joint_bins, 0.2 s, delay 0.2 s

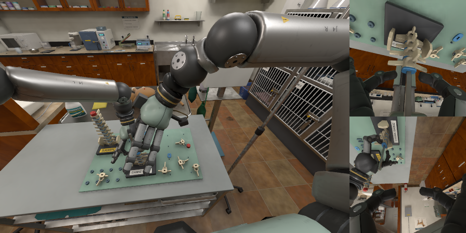R joints 126 38 -91 129 -45 27 23, 365 55 365, -2 61 -79, -100 -2 1, 42, tips 0 -31 129, 23 102 129, 0 29 130, -23 102 129. L joints 115 16 -131 91 -61 55 -100, 456 106 142, -51 -10 -86, 18 -98 0, 39, tips 0 29 128, 23 -102 130, 0 -27 130, -23 -98 133. Torso joints 782. Base. Camera 138 -15 636, 73 -13 -67, -18 -98 0

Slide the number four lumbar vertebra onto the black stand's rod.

133 124 124 142 112 104 175 86 128 128 128 128 128 128 128 128 128 128 128 128 133 126 126 110 111 144 113 78 128 128 128 128 128 128 128 128 128 128 127 127 127 128 128 128
